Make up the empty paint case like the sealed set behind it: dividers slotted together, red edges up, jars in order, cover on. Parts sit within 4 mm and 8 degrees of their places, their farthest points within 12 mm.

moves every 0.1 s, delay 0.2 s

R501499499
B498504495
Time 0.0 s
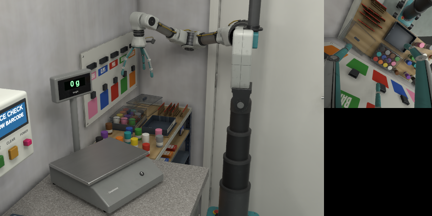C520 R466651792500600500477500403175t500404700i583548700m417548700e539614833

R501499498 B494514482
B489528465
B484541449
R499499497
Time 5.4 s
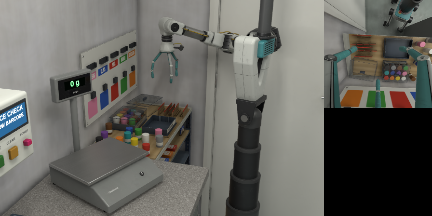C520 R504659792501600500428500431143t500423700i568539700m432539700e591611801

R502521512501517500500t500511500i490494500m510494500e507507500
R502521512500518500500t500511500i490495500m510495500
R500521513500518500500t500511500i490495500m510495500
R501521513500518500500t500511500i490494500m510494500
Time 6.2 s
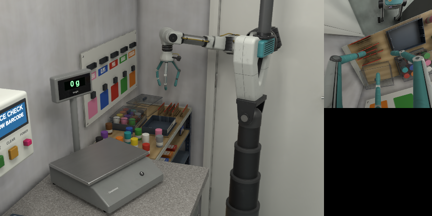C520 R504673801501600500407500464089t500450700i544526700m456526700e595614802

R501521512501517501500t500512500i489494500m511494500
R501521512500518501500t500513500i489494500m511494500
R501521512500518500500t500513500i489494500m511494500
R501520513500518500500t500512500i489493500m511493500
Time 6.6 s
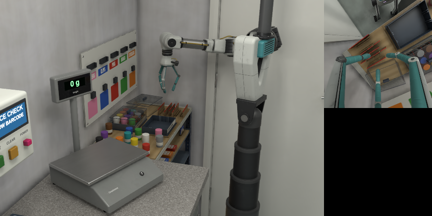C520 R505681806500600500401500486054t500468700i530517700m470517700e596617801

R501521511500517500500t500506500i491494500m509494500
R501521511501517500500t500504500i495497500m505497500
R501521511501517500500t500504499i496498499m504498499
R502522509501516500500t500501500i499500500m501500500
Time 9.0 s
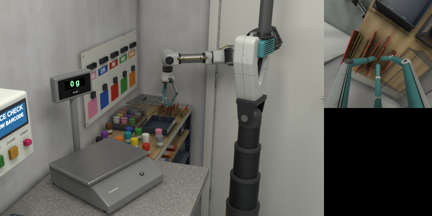C520 R505706815500600500404500529019t500485700i514508700m486508700e596628797

R498500492t500505498i495497498m505497498
R498505491t500501500i498499500m502499500
R499509493
R500512496
R500511498i501500500
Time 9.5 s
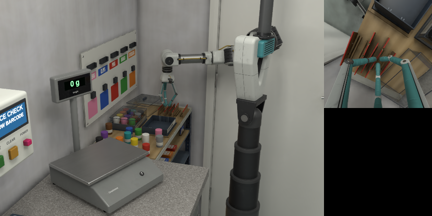C520 R505707814500600500404500529012t500488699i511506699m489506699e595629797

hold
hold
R500499498
hold
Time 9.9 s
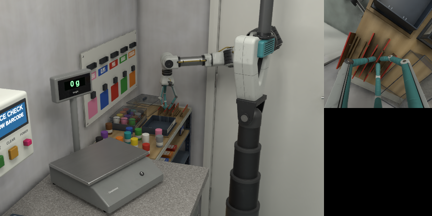C520 R505711813500600500404500529015t500486700i512507700m488507700e595630796

hold
Rt500506500i495498500m505497500
R501499498
Rt500506500i496498500m505497500
Rt500501500i496497500m501499500
R501498499i496497500
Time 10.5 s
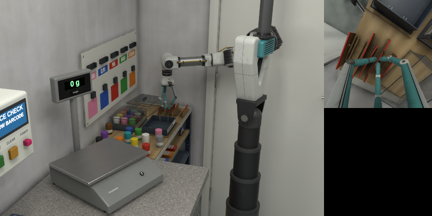C520 R504711813500600500404500529009t500489700i510506700m491505700e595630796

Ri495497499
R501494499t500506498i496497498m506496498
R501489498t500512495i489493494m513492494
R500478497t500518493i482489490m520488490
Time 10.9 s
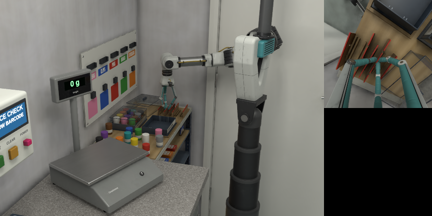C520 R505711813500600500404500529004t500490700i506504700m493505700e595630796

R499469494t500518493i480487490m520488490
R495464484i481487490
R492466471
R486475455i482487491
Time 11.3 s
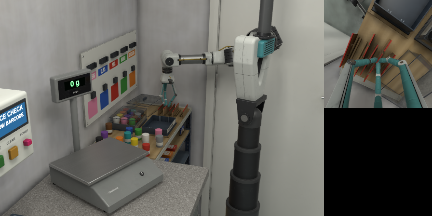C520 R505706812500600500404500529000t500493699i504504699m495504699e596629797

R482484444
R481493438
R480497436
R480498437500501500500
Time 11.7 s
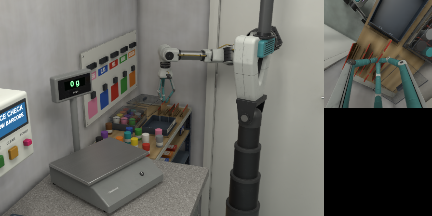C520 R501697801500600500404500529000t500493699i504504699m495504699e593628796

R480497437e474508486
R481498438e473507485
R481498439
R484501447
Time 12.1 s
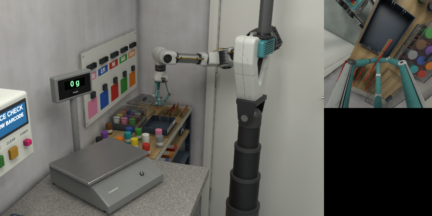C520 R495696782500600500404500529000t500493699i504504699m495504699e585632791

R487504455
R492508470
R495508482
R498506492
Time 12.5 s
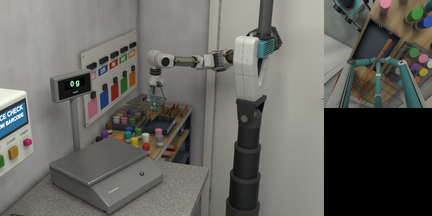C520 R488697762500600500405500530000t500493699i504504699m495504699e576634786

hold
hold
hold
R501500498500499500500
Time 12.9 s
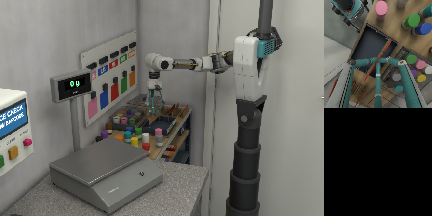C520 R487699757500600500405500530000t500493699i504504699m495504699e574636783

R501501498
R501503497500499499500
R501504498
R500505498
R500505499
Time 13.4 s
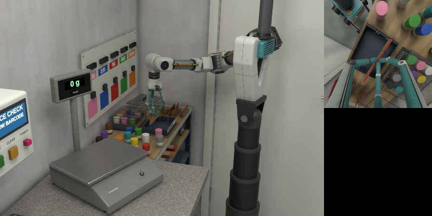C520 R487700757500600500404500529000t500493699i504504699m495504699e574636783

R501504500
R501504500
R501505500
R501506499
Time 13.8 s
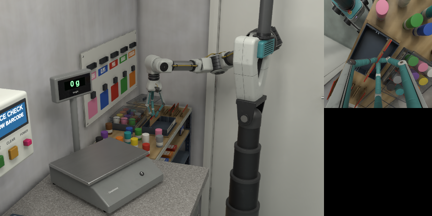C520 R487702757501600500404501529000t500493699i504504699m495504699e574637783

R500508498501500500500
R500509497502500500500i483486491m519487490
R499511496503500499500
R499512497
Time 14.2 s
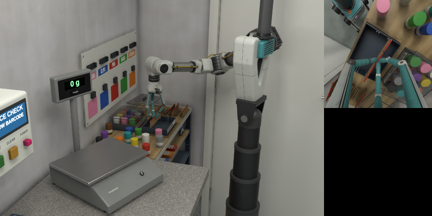C520 R487704757501600500404501529000t500493699i504504699m495504699e574638783

R500511498
R500509498
R501505498
hold
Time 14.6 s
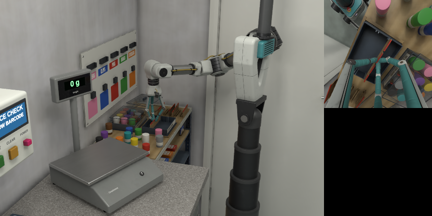C520 R487708757502600502404501529000t500493699i504503699m495504699e573639781

hold
hold
R500499499t500512495i487490493m515491493
R500500499t500504499i496496498m505497498
Rt500499500i501500500m499500500
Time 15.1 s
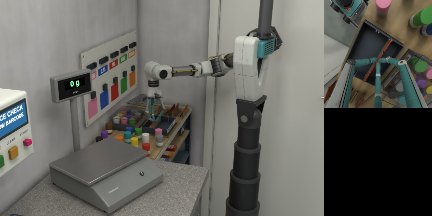C520 R487710757502600502404501529000t500493699i504503699m495503699e574640781

Rt500499500i501501500m499501500
Rt500499500i501501500m498501500
R500498498t500498500i502501500m498501500
R500494498t500495500i506503500m495502500
R501489499t500494500i507503500m494502500
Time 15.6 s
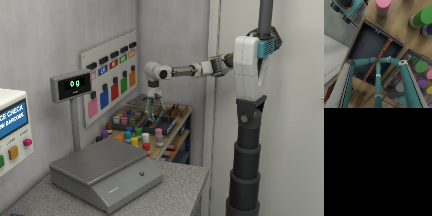C520 R487710757502600502404501529004t500491699i505505699m494505699e574640780

R502482502t500496500
R505479507t500499500
R511481519500499501500i501500500
R518486533e524488521
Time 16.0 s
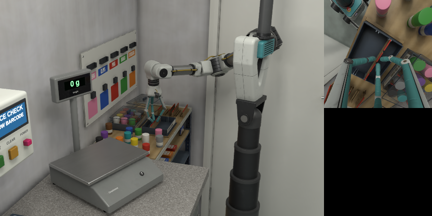C520 R487708757502600502404501529016t500485700i511508699m488507699e574639781

R525492547500499501500
R530496555500499501500
R532499558
R533500559500499501500
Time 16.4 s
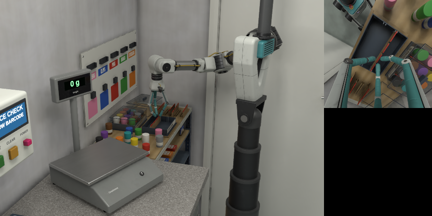C520 R492703766501600503404500528018t500485700i513508699m487507699e580636787

R532499559
R532500559500499501500
R532500558499499501500
R531500557e534486514
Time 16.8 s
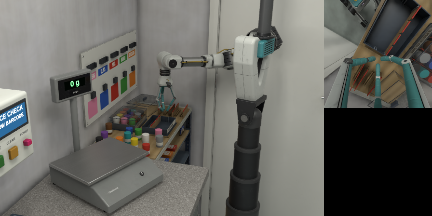C520 R502703786499600502404499527018t500485700i513508699m487507699e594633794

R528502551500499501500e529487511
R523504542
R515508528500499502500
R509509515
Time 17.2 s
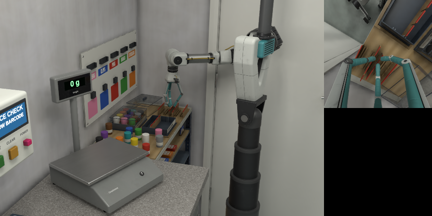C520 R513703806498600501403498526018t500485700i513508699m487507699e606628799

R504506506
hold
hold
hold
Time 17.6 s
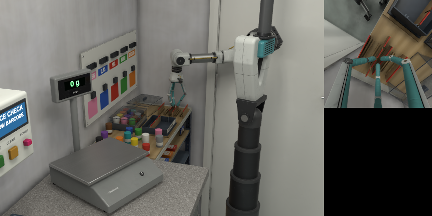C520 R517706814497600500403497525018t500485700i513508699m487507699e610628800

R499500495t500502500i499499500m502499500
R498501492t500507497i493495497m508495497
R498505492t500502500i499499500m502499500
R499508494t500499501i501500501m499501501
R500511496
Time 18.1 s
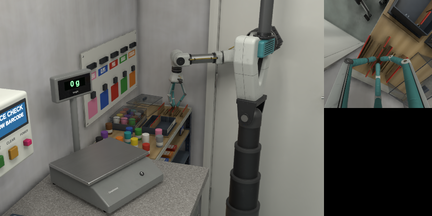C520 R517707814497600501403496525016t500486699i512508699m488507699e610628800

R500510498
R500506498
hold
hold
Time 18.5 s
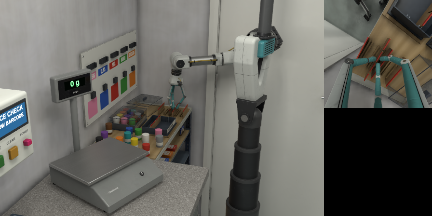C520 R516710812497600501403497525014t500487700i512507699m489507700e609630799

hold
R501499499t500504500i498499500m503498500
Rt500506500i496498500m505497500
Rt500506500
Rt500506500i496498500m505497500
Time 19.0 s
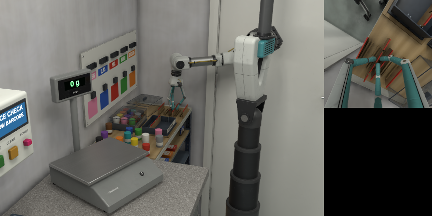C520 R516711812497600501403497525013t500487700i511506699m489506700e609630799

Rt500501499i496497500m501499499
R501498498t500500499i495497500m500499499
R501494498i495496499
R501488498t500506498i497497498m505496498
